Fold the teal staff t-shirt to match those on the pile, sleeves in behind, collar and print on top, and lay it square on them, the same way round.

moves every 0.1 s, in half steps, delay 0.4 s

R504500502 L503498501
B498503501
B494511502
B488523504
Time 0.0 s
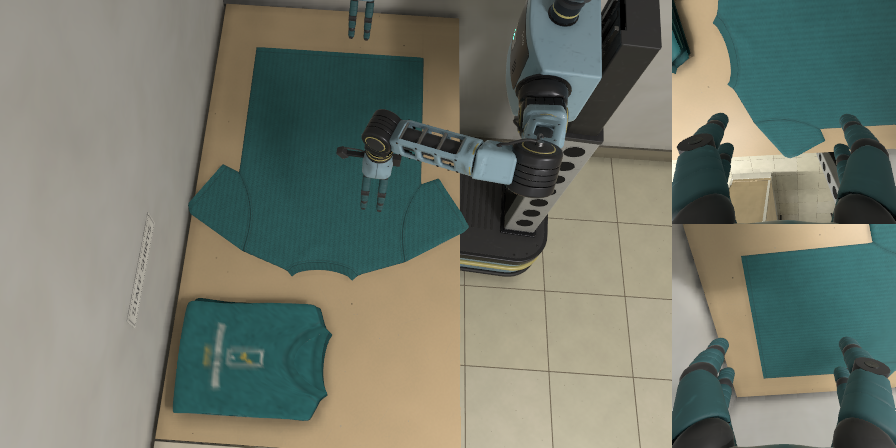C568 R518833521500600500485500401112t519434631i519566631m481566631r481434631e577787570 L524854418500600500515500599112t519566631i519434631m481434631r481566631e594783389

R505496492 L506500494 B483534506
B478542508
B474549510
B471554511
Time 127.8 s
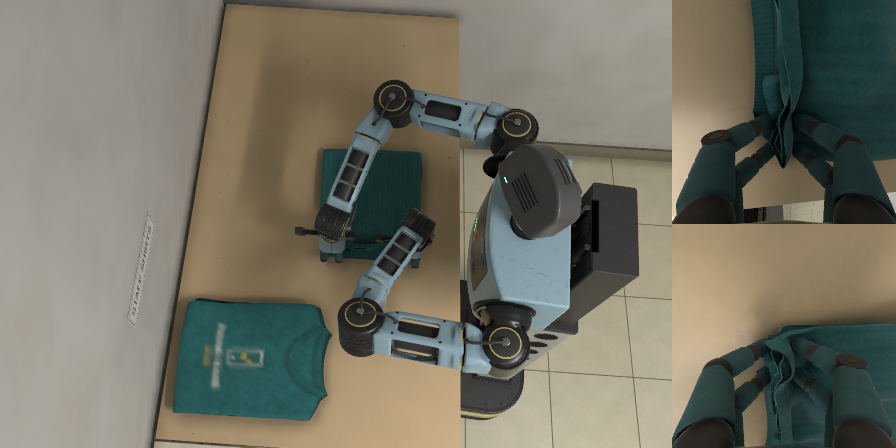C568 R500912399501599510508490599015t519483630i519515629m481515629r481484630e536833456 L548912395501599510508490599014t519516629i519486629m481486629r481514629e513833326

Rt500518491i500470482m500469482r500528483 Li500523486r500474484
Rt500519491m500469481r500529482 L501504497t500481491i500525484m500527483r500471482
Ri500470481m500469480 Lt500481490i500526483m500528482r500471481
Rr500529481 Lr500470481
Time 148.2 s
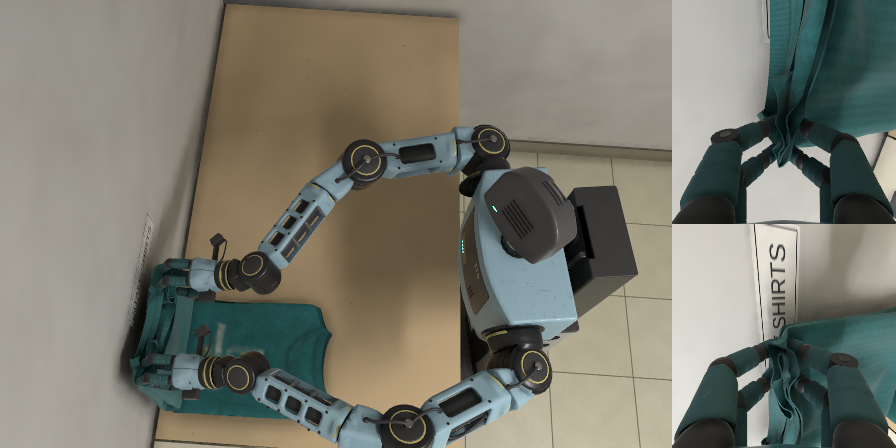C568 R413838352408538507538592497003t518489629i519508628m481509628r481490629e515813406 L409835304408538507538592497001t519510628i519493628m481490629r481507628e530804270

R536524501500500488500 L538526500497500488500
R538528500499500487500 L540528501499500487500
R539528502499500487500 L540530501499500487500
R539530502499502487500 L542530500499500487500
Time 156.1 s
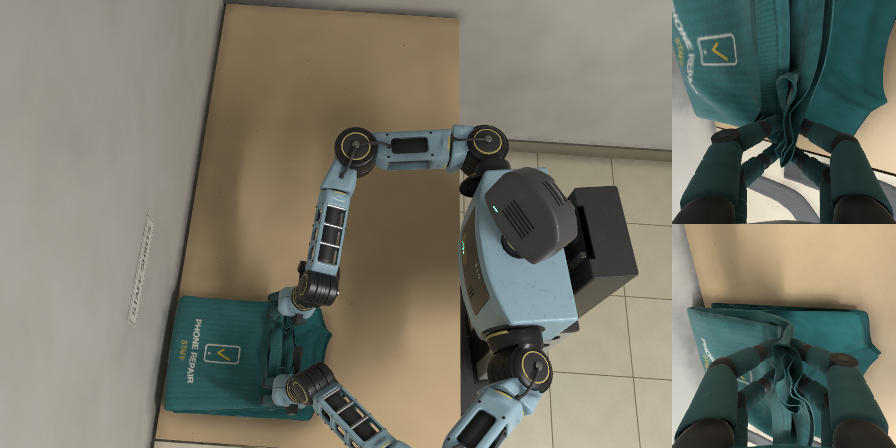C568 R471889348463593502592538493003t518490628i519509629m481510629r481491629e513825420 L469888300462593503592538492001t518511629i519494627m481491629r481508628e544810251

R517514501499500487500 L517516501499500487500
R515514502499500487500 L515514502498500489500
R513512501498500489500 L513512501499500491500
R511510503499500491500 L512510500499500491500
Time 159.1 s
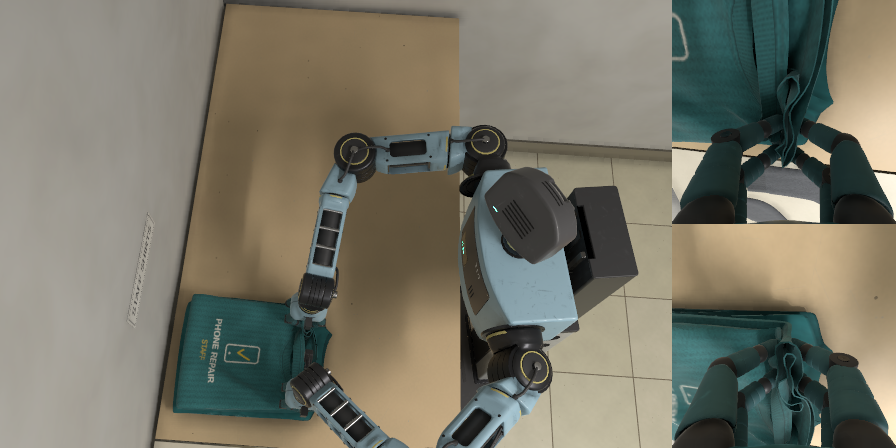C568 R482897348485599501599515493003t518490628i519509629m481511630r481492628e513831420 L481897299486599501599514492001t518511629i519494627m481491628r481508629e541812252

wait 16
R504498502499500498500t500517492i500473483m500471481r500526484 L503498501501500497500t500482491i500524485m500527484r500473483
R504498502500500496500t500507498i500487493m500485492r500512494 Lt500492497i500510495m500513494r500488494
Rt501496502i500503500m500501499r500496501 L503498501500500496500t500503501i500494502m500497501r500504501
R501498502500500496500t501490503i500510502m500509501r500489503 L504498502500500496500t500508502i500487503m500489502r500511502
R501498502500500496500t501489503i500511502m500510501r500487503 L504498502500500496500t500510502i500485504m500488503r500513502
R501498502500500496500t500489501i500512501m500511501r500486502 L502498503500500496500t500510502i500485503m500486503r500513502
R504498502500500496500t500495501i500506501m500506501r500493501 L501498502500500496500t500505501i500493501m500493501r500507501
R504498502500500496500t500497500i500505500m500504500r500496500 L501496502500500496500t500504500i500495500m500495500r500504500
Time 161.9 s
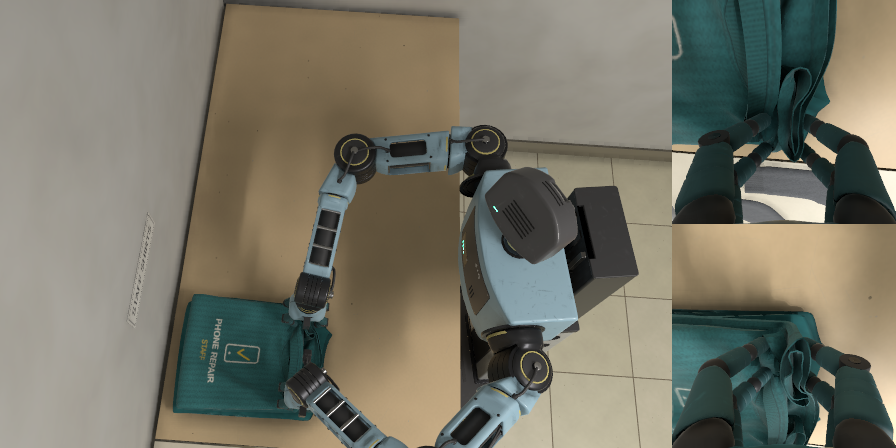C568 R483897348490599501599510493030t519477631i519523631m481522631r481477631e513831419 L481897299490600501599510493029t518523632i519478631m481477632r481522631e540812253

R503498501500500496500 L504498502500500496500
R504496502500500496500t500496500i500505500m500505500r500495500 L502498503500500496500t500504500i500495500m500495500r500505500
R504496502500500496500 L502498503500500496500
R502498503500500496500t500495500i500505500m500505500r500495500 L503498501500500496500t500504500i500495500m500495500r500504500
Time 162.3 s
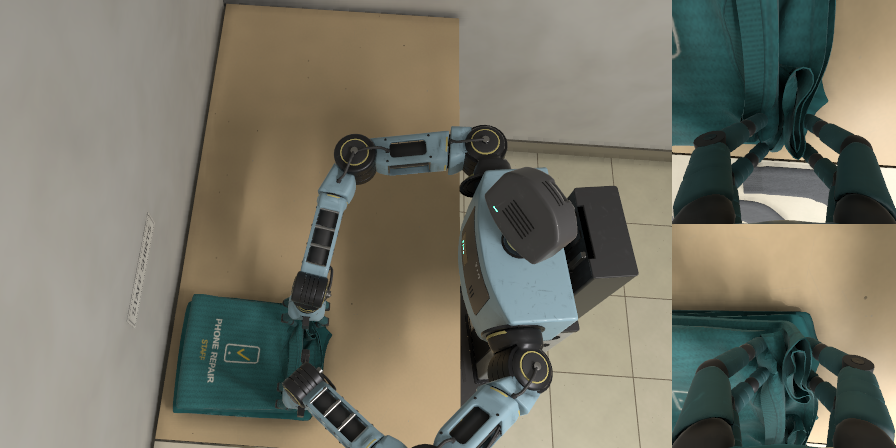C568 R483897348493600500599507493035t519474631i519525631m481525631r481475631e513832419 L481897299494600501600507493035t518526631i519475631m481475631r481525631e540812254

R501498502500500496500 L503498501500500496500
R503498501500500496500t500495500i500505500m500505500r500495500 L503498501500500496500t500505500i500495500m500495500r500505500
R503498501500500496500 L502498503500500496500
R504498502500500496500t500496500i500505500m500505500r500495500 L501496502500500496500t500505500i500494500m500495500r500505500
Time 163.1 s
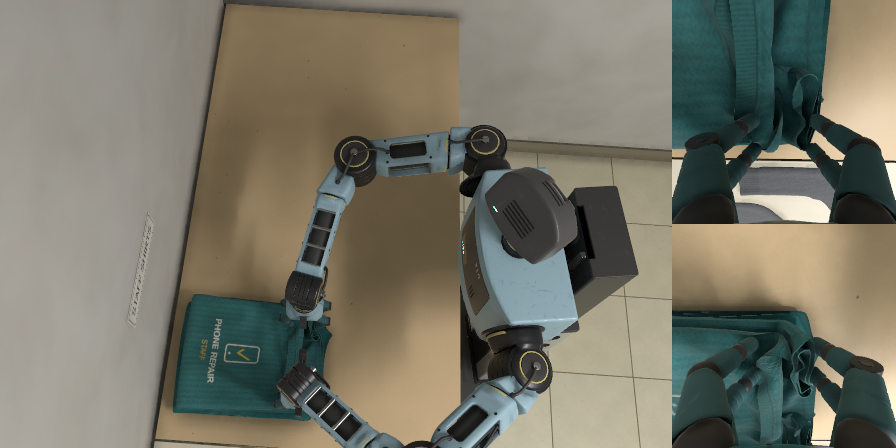C568 R483896348499600500600501493053t519465631i519534631m481534631r481466631e513832418 L482897299499600500600501493052t518534631i519467631m481466631r481534631e538812256

R503498501500500496500i500503500m500503500r500497500 L501498502500500496500i500496500
R504498502500500496500 L501498502500500496500
R502498503498500497500
L504498502499500498500
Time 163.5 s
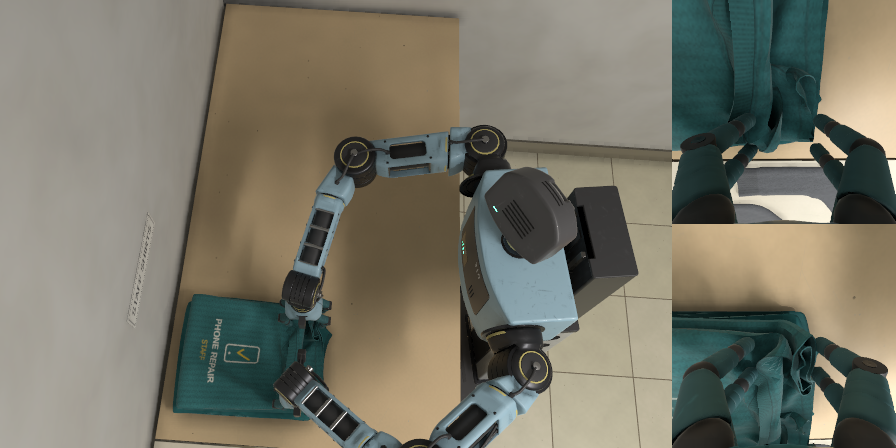C568 R483896348502600500600498493061t519461631i519539631m481539631r481461631e513832418 L482896299502600500600498493060t518539631i519462631m481461631r481539631e538813256

hold
hold
L501498502
hold
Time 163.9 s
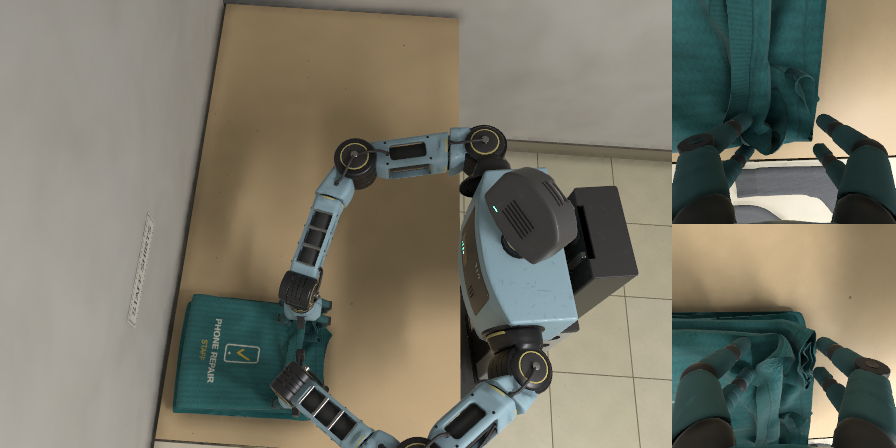C568 R484896348505600500600495492067t519458631i519541631m481541631r481459631e513833417 L482896299505600500600495492066t518541631i519459631m481458631r481542631e537813257

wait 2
R500492500501500497500 L499492503499500498500
R499486498500500496500 L498484504500500496500
R498478497500500493500 L496478505499500494500
R496476498499500491500 L494476506499500491500
R493476497499500491500 L490476506498500489500
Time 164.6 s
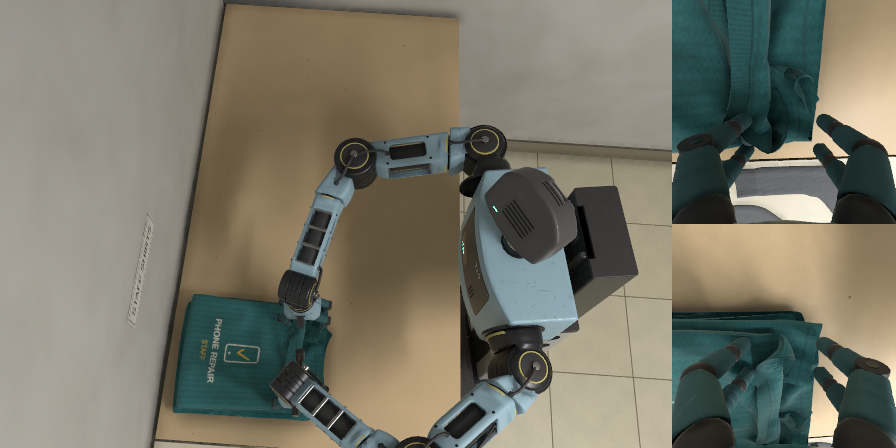C568 R484896348506600500600494492067t519458631i519541631m481541631r481459631e513833417 L482896299505600500600495492066t518542631i519459631m481458631r481542631e537813257

R491478496498500489500 L488476507497500488500
R489484493500500488500 L485482510497500488500
R487488494500500488500 L484488508499500487500
R486494492500500488500 L479496508499500487500
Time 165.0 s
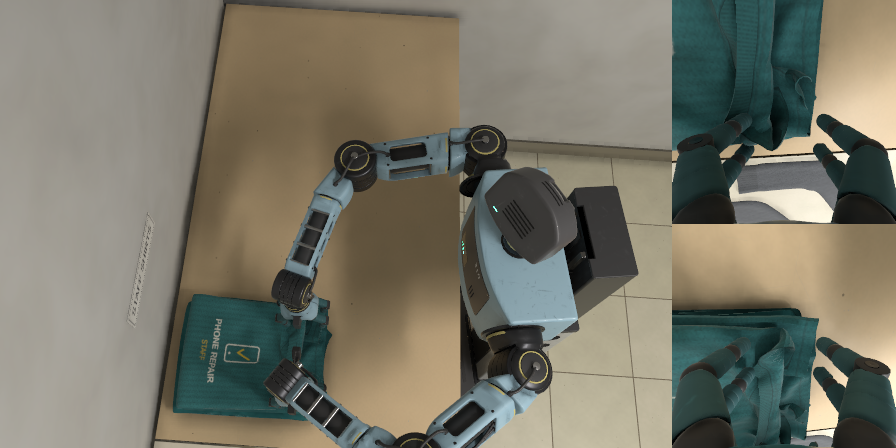C568 R483893347510599499599490492067t519458631i519541631m481541631r481459631e513832415 L481893300510600499599490493067t518542631i519459631m481458631r481542631e535812259

R486498492500500488500 L478498509500500488500
R484500493498500489500 L476498510498500489500
R484500493498500489500 L476500510498500489500
R482500494498500489500 L476500510498500489500
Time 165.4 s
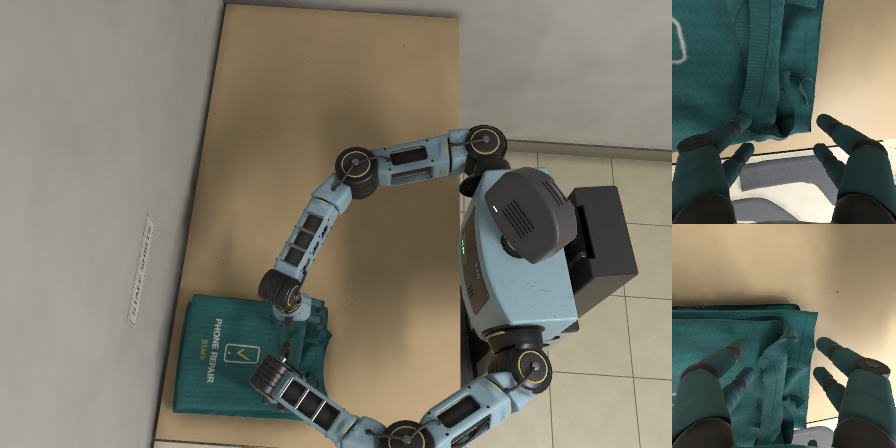C568 R480890346518598499598482492067t519458631i519541631m481541631r481459631e514831410 L478890301518598498598482493067t518542631i519459631m481458631r481542631e532812264

R484502493499500491500 L478502509499500491500
R485502495500500493500 L479502508500500493500
R493502497500500496500e543496403 L483502506500500496500
R500498500e538496432 L489500505
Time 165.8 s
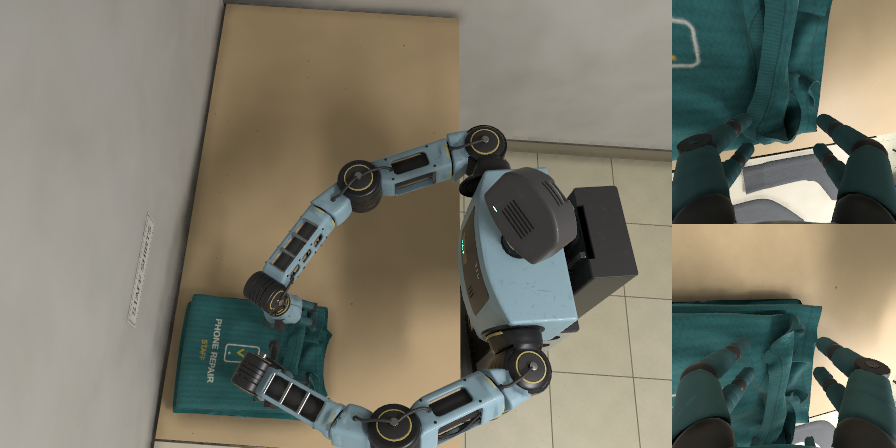C568 R477890344526597498596474492067t519458631i519541631m481541631r481459631e515831403 L473890302526597498596474493067t518542631i519459631m481458631r481542631e527815271

Re520498464
L502498503
hold
hold
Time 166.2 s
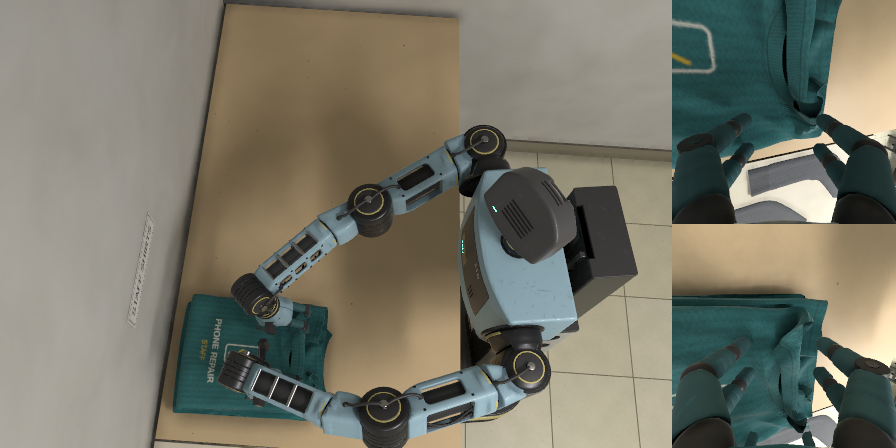C568 R474890342531595498595469493068t519458631i519541631m481542631r481459631e521831388 L469890303531595498595469493067t518542631i519459631m481458631r481542631e523819279

R509506504e484514531 L512506504
R515514505499500503500 L522514505499500503500
R519520507500500504500 L529518508
R521520508 L530518507500500504500
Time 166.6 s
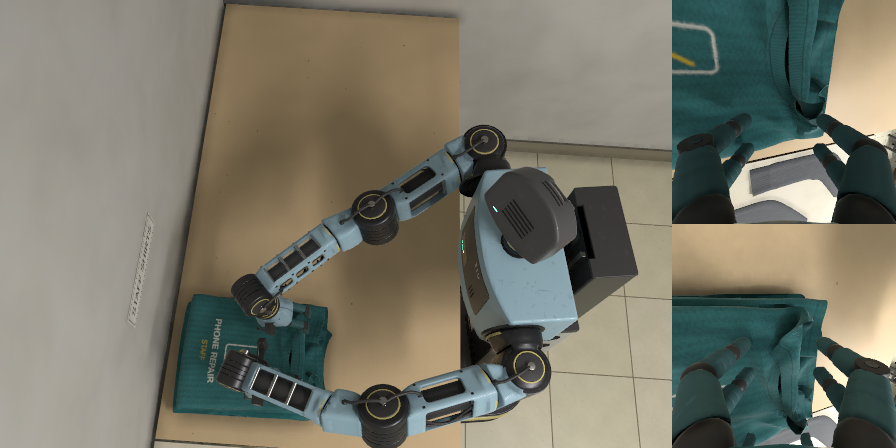C568 R474890343531595498595469493068t519458631i519541631m481542631r481459631e523830384 L469890304530595498595469493067t518542631i519459631m481458631r481542631e523819281

R525516506499500503500 L529514505
R525512503498500504500 L528512504500500504500
R524510504498500504500 L527508502
R521506503 L526506505501500502500
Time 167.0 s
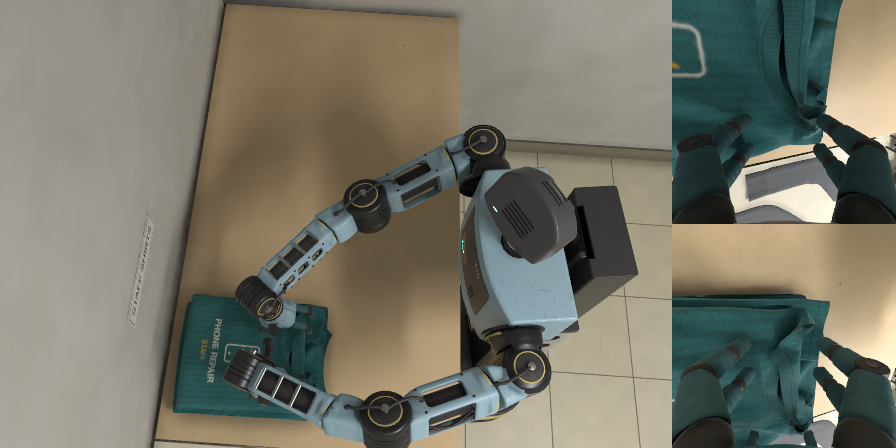C568 R476893343529596499596471493068t519458631i519541631m481542631r481459631e519834392 L472893304529596497595471493067t518542631i519459631m481458631r481542631e524819278

R523502502 L525502503
R524500501501500497500 L526500500501500497500
R524500501500500496500 L525498499500500496500
R524498501500500496500 L526498500500500496500
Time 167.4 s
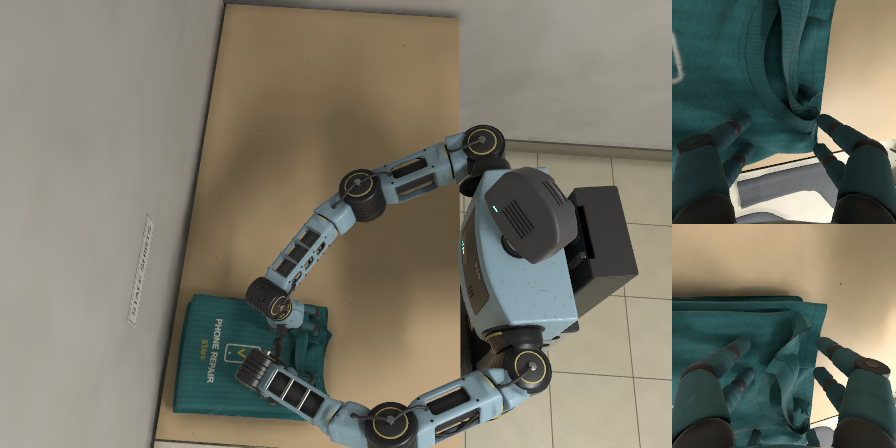C568 R479896343526597498596474493068t519458631i519541631m481542631r481458631e517838400 L476895305527596497596473493067t518542631i519459631m481458631r481542631e526818273

R524498501500500496500 L524498501500500496500
R524498501500500496500 L523498500500500496500
R524498501500500496500 L523498500500500496500
R524498501500500496500 L523498500500500496500
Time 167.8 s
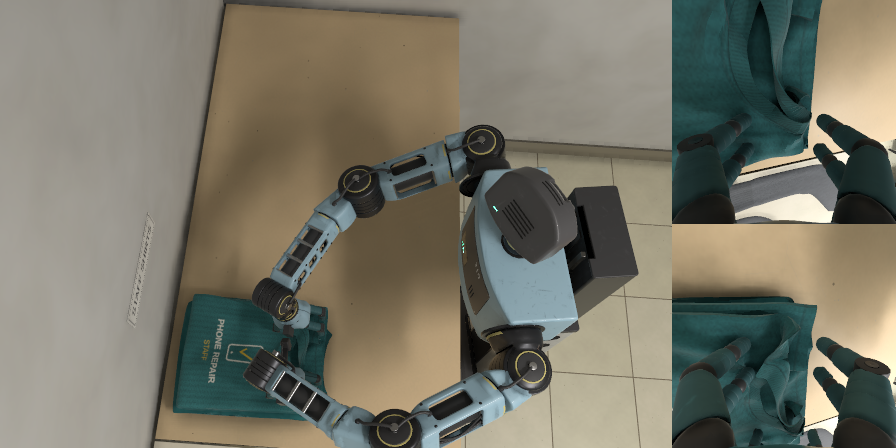C568 R483896343527596498596473493068t519458631i519541631m481542631r481458631e516839403 L481896305528596498596472493067t518542631i519459631m481458631r481542631e528817269

R524500501500500496500 L523500500500500496500
R526500500500500496500 L523500500500500496500m500501500
R523500500500500496500 L523498500500500496500
R523498500 L523498500
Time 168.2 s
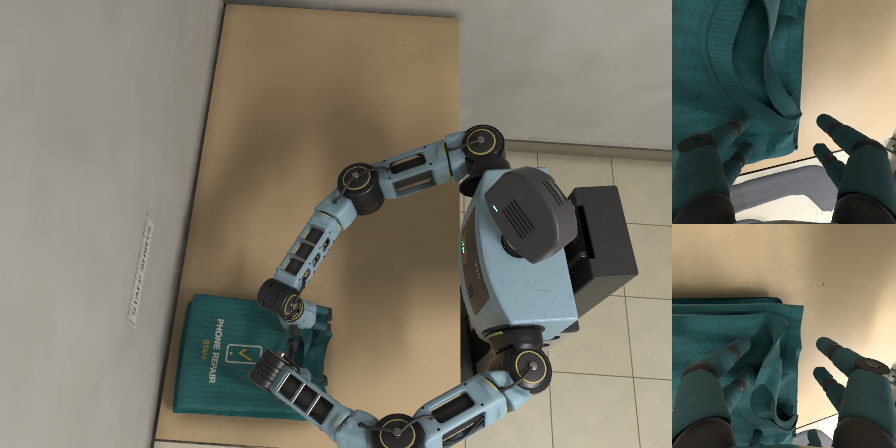C568 R487896343530596498595470493068t519458631i519541631m481542631r481458631e516841406 L484896304530595498595470493067t518542631i519459631m481457631r481542631e529817267

R523498500 L523498500m500502500
R524500501499500498500 L523500500
R524500501 L523500502499500498500
R524500501 L522500501
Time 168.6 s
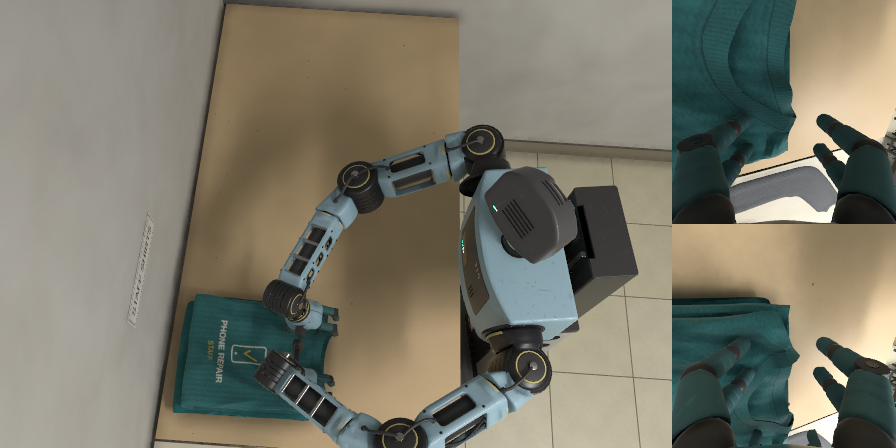C568 R491896342532595498594468493068t519458631i519541631m481542631r481458631e516842407 L488896304532595497594467493067t518542631i519459631m481457631r481542631e530816265

R522500501 L522500501
R522500501501500497500 L523500500501500497500m500502500
R522500501 L523500500
R523500500 L523500500
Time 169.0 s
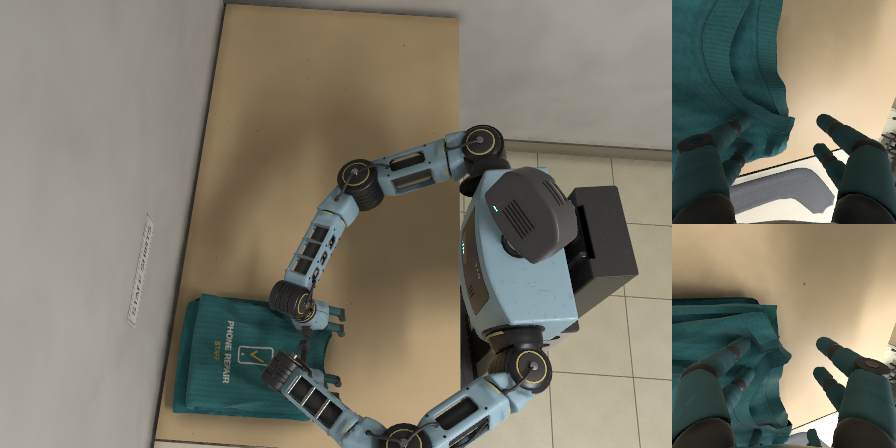C568 R495896342532595497594467493068t519458631i519541631m481542631r481458631e516843409 L492896304533594497594467493067t518542631i519459631m481457631r481542631e532816263

R523502500 L523500500e506494494
R524502501 L524500501m500503500
R524502501499500498500 L526500500
R524500501 L524500501
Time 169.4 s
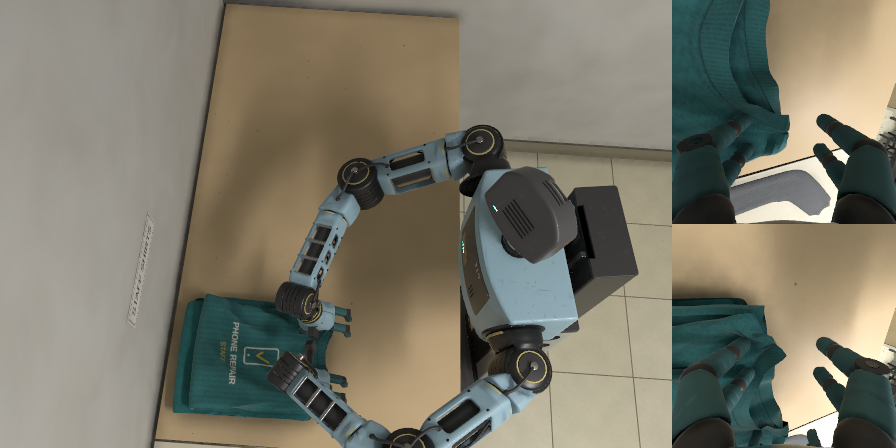C568 R499896342533594498594466493068t519458631i519541631m481542631r481458631e516844411 L496896303534594497594466493067t518542631i519458631m481457631r481542631e533816261

R526500500 L526502500
R526502500 L525500499
R525502499 L525500499
R523502500 L523500500m500501500
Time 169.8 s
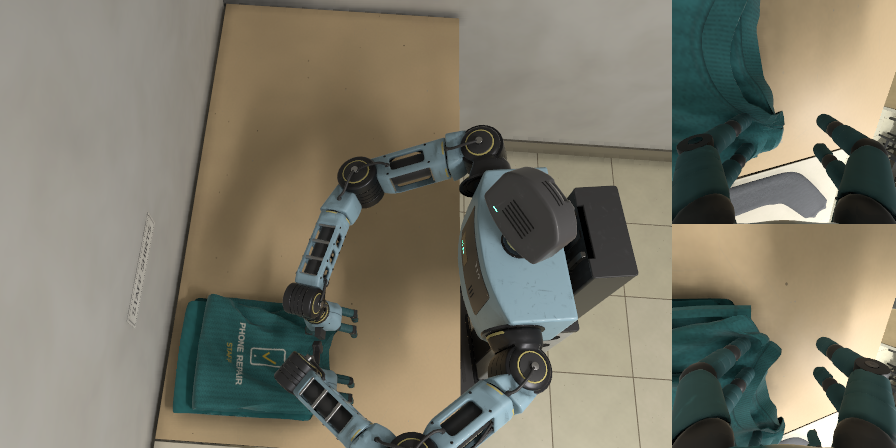C568 R503897341534594498594466493068t519458631i519541631m481542631r481458631e517846412 L500896303534594497594466493067t518542631i519458631m481458631r481542631e535814259

R522500501 L523500500
R523500502500500500500 L523500500m500499500
R523498502499500503500 L522498501499500503500
R523496502500500504500 L522494501500500504500m500498500
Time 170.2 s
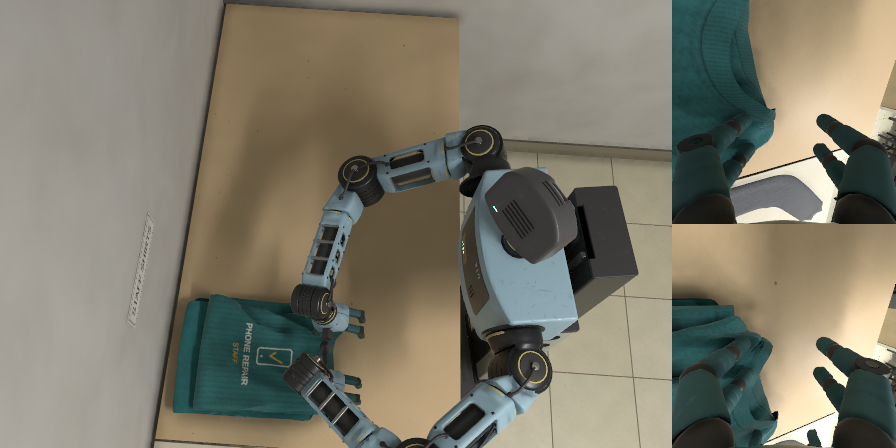C568 R507897341534594497594466493068t519458631i519541631m481542631r481458631e517847413 L504897303534594497594466493067t518542631i519458631m481460631r481542631e537814257

R522490501501500506500 L522488501500500507500
R522482501501500509500r500501499 L522482501500500507500m500499500
R521476499501500509500r500502499 L520476502501500509500
R521470499501500509500 L520472502501500509500
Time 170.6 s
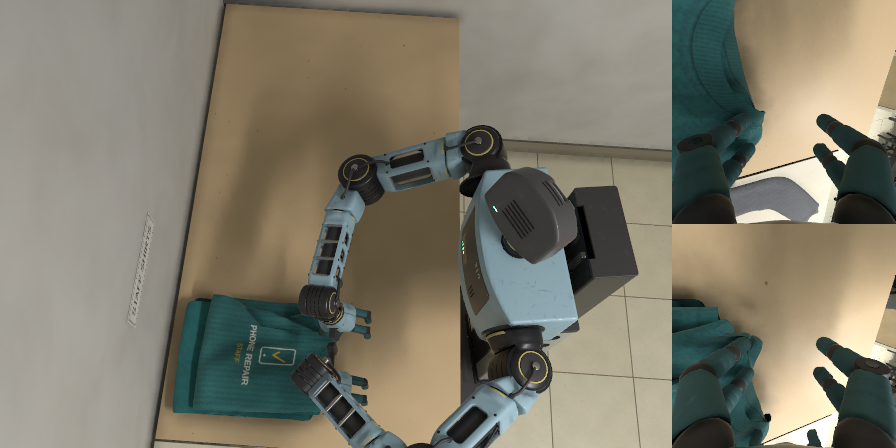C568 R510897341533594497594467493068t519458631i519541631m481542631r481457631e517848415 L508897302533594497594467493067t518542631i519458631m481459631r481542631e539814255

R519466500501500509500 L519466500501500509500
R520462502501500509500 L519462500500500507500e522482486
R518460503500500507500r500500501 L517458501500500507500e524480485
R517460501500500507500 L517460501500500507500e521482489
